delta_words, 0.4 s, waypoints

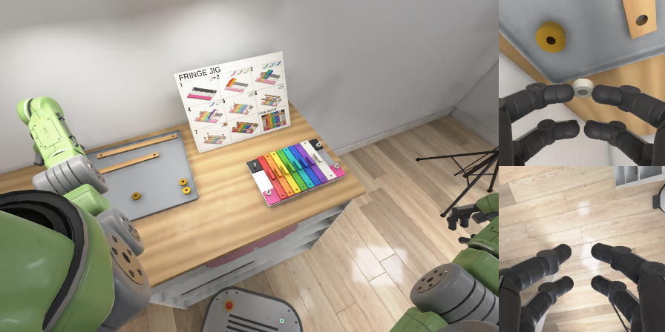R 563 547 190, 0 100 -1, -20 1 98, 18, tips 18 -17 147, 18 17 146, -18 17 146, -18 -17 146. L -692 605 472, -48 87 3, -7 0 -100, 14, tips 18 15 130, 18 -15 131, -18 -9 129, -18 10 129. Base. Camera 666, 0 81 59, 100 0 0

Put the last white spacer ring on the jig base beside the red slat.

R right 0 ccw 1 open 1i500501500m500501500r500499500 L right 112 up 17 near 2 cw 20 close 14t500498499i500503498m500500501r500500500 B500500500
